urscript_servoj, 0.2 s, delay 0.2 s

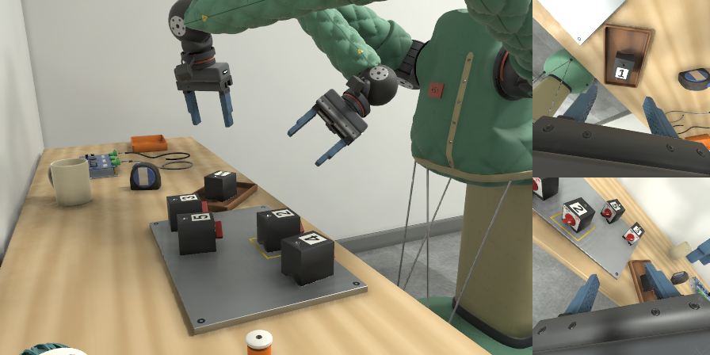R joints 123 6 -120 124 49 -77 73, 660 145 942, 84 5 -55, 48 -55 68, 74. L joints 112 24 -111 86 126 -80 94, 821 5 990, -20 -17 -97, 65 -76 0, 74. Torso joints 531. Camera 1074 946 1130, -36 -89 -27, -93 38 -2
servoj([2.1523, 0.0964, -2.1029, 2.1692, 0.8618, -1.3479, 1.2781]) # right
rq_move(83) # right
servoj([1.9617, 0.4191, -1.9303, 1.4927, 2.2008, -1.3879, 1.6457]) # left
rq_move(84) # left
set_torso([0.531])

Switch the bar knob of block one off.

halt
